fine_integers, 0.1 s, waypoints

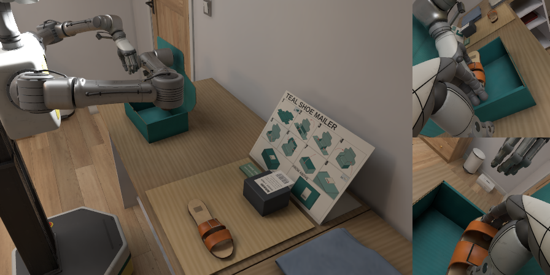R 559 112 133, 5 0 -100, -8 100 0, 56, tips 13 17 133, 25 95 136, 7 83 135, -10 90 131. L 487 288 195, 2 -9 -100, -26 96 -9, 35, tips 14 -25 134, 25 -76 135, 6 -77 135, -11 -77 131. Base. Camera 144 -1246 857, 37 73 -57, 89 -45 0
55858,11200,13322,-1304,30882,-39,5600,1308,1659,13314,2511,9483,13611,711,8274,13486,-1016,9045,13118,48735,28808,19513,-4073,31031,-1372,3497,1444,-2522,13363,2463,-7614,13487,622,-7663,13513,-1121,-7699,13085,0,0,0

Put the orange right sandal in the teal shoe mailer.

56145,11617,11299,-1398,31005,-6,4205,308,3455,13014,2485,8660,13632,711,7650,13447,-993,8564,13103,48695,28683,19583,-3955,31038,-1438,3503,1454,-2565,13359,2463,-7714,13501,618,-7597,13528,-1118,-7702,13081,-17,65,6
